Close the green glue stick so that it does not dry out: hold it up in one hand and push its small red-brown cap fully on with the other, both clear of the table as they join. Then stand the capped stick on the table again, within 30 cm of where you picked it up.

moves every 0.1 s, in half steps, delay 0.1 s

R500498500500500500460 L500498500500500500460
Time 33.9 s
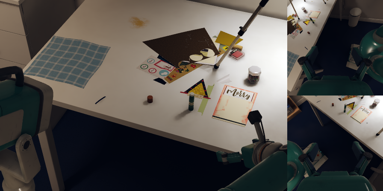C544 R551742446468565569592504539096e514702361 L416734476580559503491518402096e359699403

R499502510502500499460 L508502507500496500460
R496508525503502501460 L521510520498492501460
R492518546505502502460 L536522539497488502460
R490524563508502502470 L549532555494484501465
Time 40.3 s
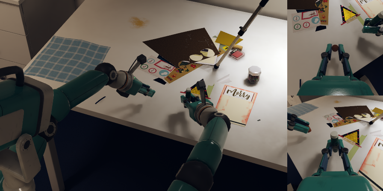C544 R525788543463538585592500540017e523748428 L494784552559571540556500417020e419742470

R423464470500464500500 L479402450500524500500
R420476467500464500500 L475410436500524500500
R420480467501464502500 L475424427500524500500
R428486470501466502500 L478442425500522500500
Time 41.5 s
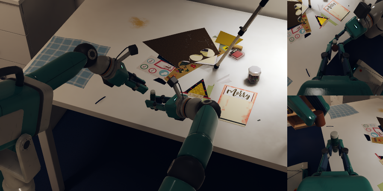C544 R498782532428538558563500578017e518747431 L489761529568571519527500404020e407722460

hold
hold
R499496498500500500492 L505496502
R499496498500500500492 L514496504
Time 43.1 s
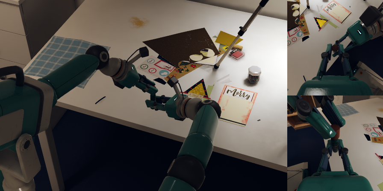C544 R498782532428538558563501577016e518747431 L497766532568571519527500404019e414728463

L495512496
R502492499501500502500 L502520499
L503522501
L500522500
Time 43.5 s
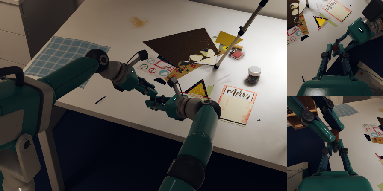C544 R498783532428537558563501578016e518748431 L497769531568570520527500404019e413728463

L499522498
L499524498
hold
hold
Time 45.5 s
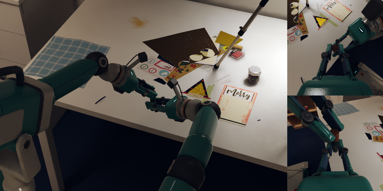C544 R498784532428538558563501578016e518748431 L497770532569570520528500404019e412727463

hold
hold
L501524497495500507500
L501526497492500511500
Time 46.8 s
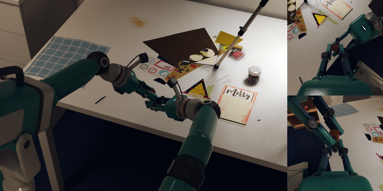C544 R498783532428538558563501578016e518748431 L496772532567572518528498404019e414729464

L503504496
L501496497501500502500
L501494497500500500500
L499492498
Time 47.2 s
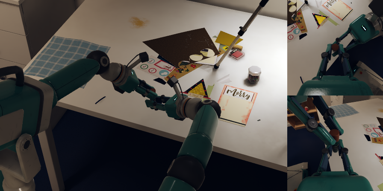C544 R498782532428537558563500578016e518748431 L497771532567572519528499404019e414729464

L499490498500500500500
L501490497
L501488497
L499490498
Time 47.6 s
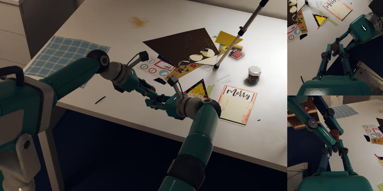C544 R498781532428537558563500578016e518747431 L497770532567572519528499404019e414729463

hold
hold
L499492498499500498514
hold
hold
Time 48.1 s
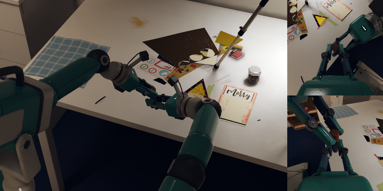C544 R498780532428537559563500578016e518747431 L497770531567572518528499404019e414729464

R499506498
hold
hold
R503498501 L492486498500500500507
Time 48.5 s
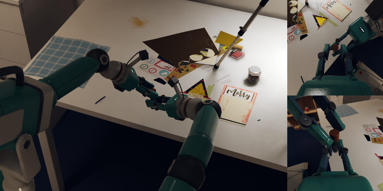C544 R498782532428537558563501578016e518748431 L497769531568571518528498404033e414729463

R507500505500502500500 L478462494
R523508517500508500500 L462442489
R546518534502520499500 L450438485
R557534539502528499500 L442444482500500500540
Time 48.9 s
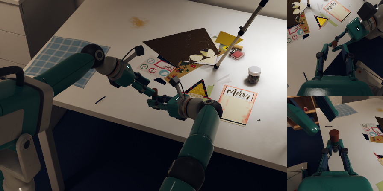C544 R502783535430537561566501575016e518753433 L491761530568571519528498404040e408723461

R549554534500530500500 L434448480500500500540
R532558523500528500500 L434452480500500500540
R514548513502524499500 L437460483500500500539
R506532503501516497500 L447468484
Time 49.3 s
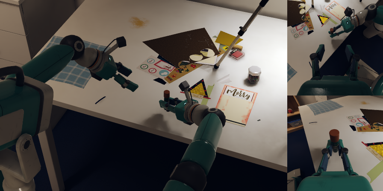C544 R511794542444537574580501560016e520755432 L477751526568571519528499404077e397714455

R502520499499508498500 L460476486
R499510498 L474484491
L489492497499502503500
hold
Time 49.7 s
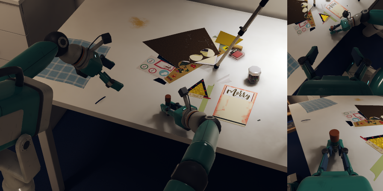C544 R511798542448537577583500556016e520754432 L470747524568571519528499404096e393712452

L503500501500500500500
hold
hold
R499504498498500501520
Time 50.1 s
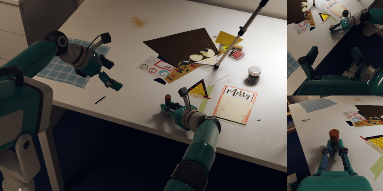C544 R511798542448537577583500556016e520754432 L470747524568571519528499404096e393712452

hold
hold
R499502498499498498500
hold
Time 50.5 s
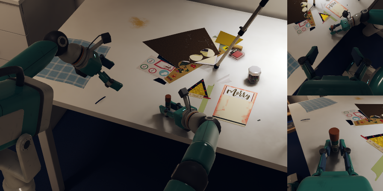C544 R511799542448537577583500556036e520754432 L470747524568571519528498404096e393712452

hold
R504492491500500500517
R516480475 L499496498
R528460456500500500540
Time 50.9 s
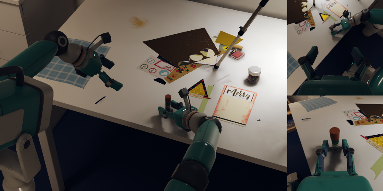C544 R513797540448538577583500556052e522751430 L470747524568571518528498404096e393712452

R538442444500500500540
R538430442500500500535
R535422444
R528424452
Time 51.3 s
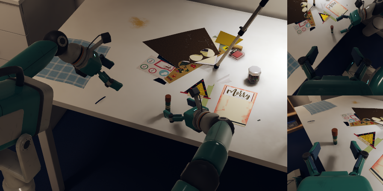C544 R520786529449537577583500555093e525741423 L470747524568571519528498404096e393712452

R523434464
R514456476
R508478489
hold
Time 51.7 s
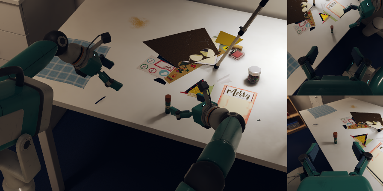C544 R524774522448538577583500556096e527732414 L470747524568571519528499404096e393712452

hold
hold
hold
hold
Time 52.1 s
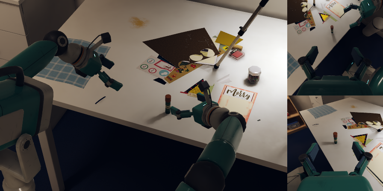C544 R524774522448538577583500556096e527732414 L470747524568571519528499404096e393712452

hold
hold
hold
hold
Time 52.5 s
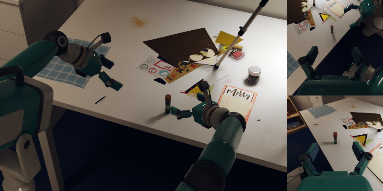C544 R524775522448538577583500556096e527732414 L470747524568571519528499404096e393712452

done
